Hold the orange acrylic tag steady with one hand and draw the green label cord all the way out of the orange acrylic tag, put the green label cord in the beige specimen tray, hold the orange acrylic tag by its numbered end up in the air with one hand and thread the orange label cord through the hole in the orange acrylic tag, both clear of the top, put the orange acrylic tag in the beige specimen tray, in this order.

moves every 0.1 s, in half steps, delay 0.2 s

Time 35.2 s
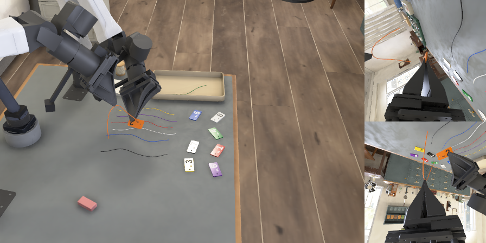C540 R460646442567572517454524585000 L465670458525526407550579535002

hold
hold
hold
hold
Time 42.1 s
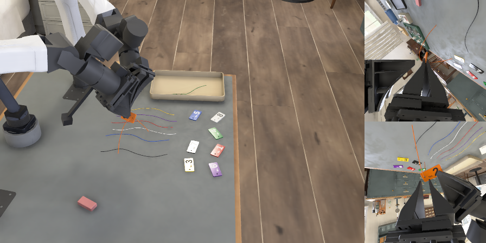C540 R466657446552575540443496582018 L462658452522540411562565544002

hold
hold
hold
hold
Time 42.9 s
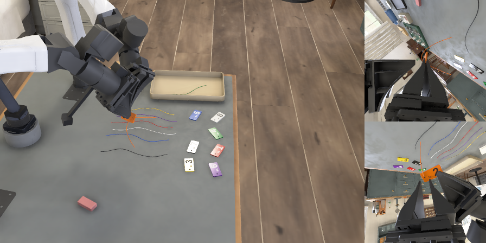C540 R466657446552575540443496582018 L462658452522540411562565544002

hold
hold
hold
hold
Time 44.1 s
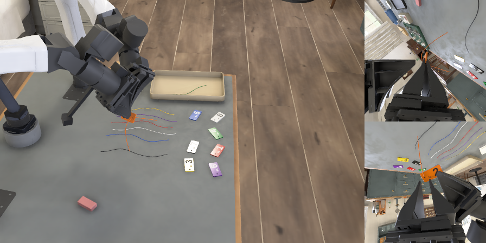C540 R466657446552575540443496582018 L462658452522540411562564544002

hold
hold
hold
hold
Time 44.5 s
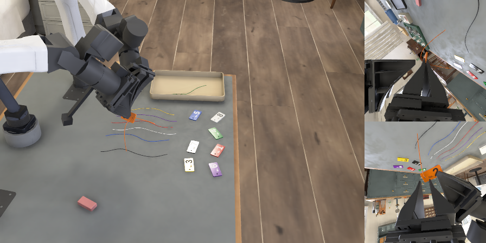C540 R466657446552575540443496582018 L462658452522540411562564544002

hold
hold
hold
hold
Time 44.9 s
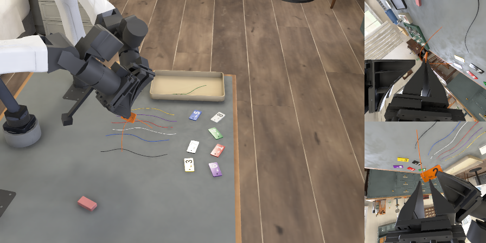C540 R466657446552575540443496582018 L462658452522540411562564544002

hold
hold
hold
hold
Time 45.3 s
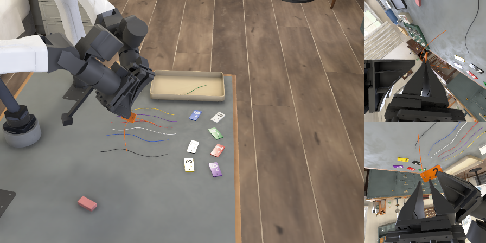C540 R466657446552575540443496582018 L462658452522540411562564544002

hold
hold
R493492495
R478474484500500500500
R457452468500502498500
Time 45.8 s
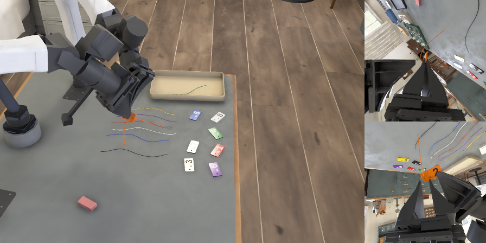C540 R466657446552575540443496582018 L462658452522540411562564544002

R442434449503508496500 L502488500
R438442426503520496500 L506486509501502494500
R438468404502532498500 L510484524503502492500
R440496390500540500500 L520482546506504489500
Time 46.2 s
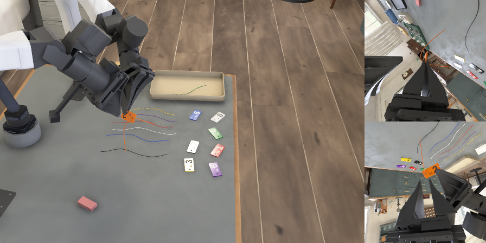C540 R458649439555574538446496584018 L462658452522540411563564544002

R444508384500542500500 L531482566510504488500
R447510385500544500500 L540482584515506484500
R449508385500544498500 L541484599520508481500
R451506390500542498500 L545490610522508480500
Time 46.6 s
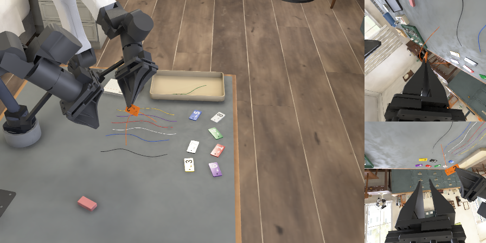C540 R449648420563573525467496594018 L466658462522546414567557547002

R450506392500542498500 L547496614522508480500
R452506394500540500500 L548496618524508482500
R453506402500536500500 L548492616522508482500
R461506422500528500500 L549492614522508482500
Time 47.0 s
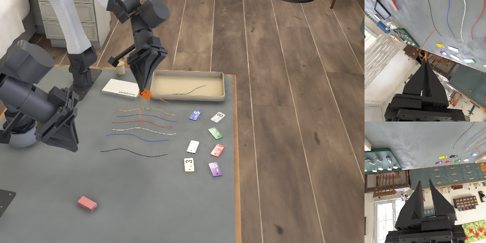C540 R442648401569571509491496600018 L474659482524556420575542551002

R471506446500520500500 L549496614523508484500
R481506470502512500500 L548498616523508484500
R488506486502506502500 L548496618523508484500
L546496620523506484500
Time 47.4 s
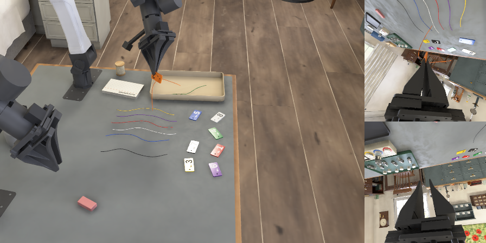C540 R437648390571570499506496600018 L482658502526564428581526553002

L546496620523506484500
L544498620523506484500
L543500622523508484500
L548510618523508484500
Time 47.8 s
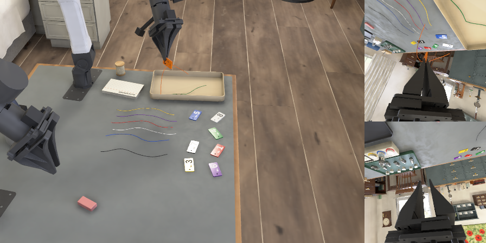C540 R437648390571571498507496600018 L490658522530571436585510552002

L554524609523506486500
L555556581516504489500
L550584548511504494500
L547606523504502499500
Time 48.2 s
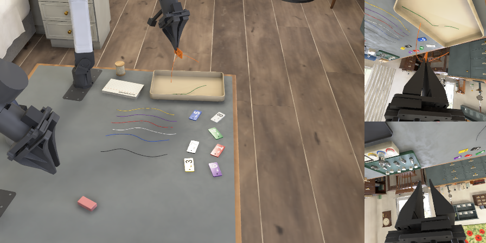C540 R437648390571571498507496600018 L498662540534575444587497548002

L537620511
L524618504
L510604500501498506500
L502582498
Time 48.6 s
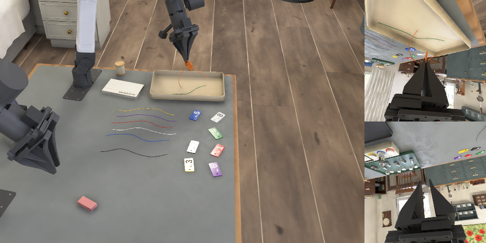C540 R437648390571571498507496600018 L506680543535576445588494547002

L499564496
L496552497
L494542497
L494532497
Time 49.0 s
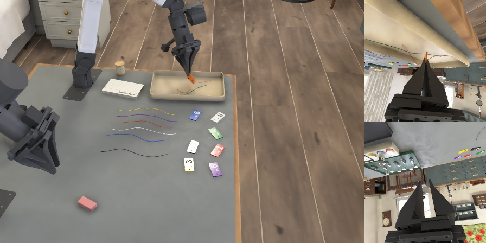C540 R437648390571571498507496600018 L507690543535576445588494548002

hold
hold
hold
L496512497499500504520
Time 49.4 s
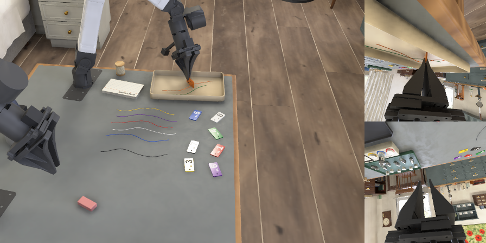C540 R437648390571571498507496600018 L507692543535576445588495548002

hold
hold
hold
hold
hold
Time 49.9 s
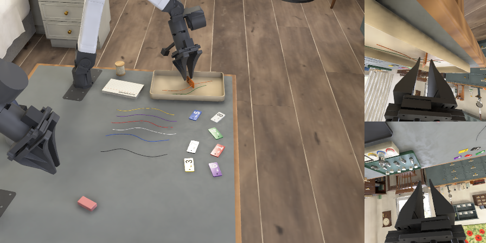C540 R437648390571571498507496600018 L507693543534576445588495548022

L498502500500500502500
L499486504500500500500
L499464508500500498500
L500436514501502494500
L494410521
L480392523
L460390517
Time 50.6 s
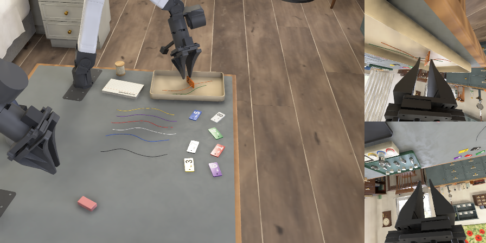C540 R437648390571571498507496600018 L505688544533576445588496548022

L437396511
L426402507
L422406506
L428412505
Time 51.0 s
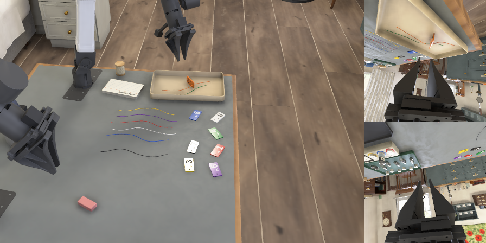C540 R437648390571571498507496600018 L497672547534576445588495548022

L437422503
L449436501501500496500
L465450500
L480464500
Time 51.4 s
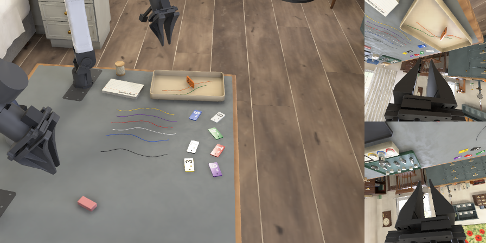C540 R437648390571571498507496600018 L485659548534576445588495547022

hold
hold
hold
hold
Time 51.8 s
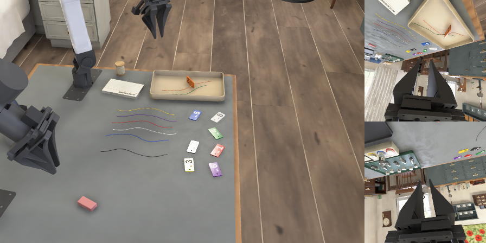C540 R437648390571571498507496600018 L481655548534577445588495547022

hold
hold
hold
hold
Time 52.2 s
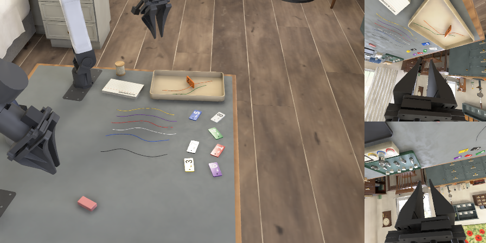C540 R437648390571571498507496600018 L481655548534577445588495548022

hold
hold
hold
hold
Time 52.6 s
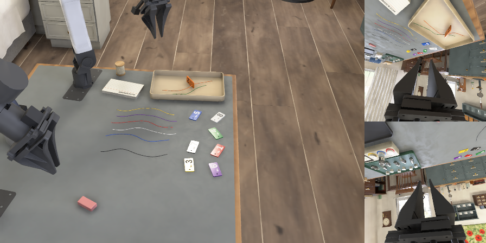C540 R437648390571571498507496600018 L481655548534577445588495548022

done
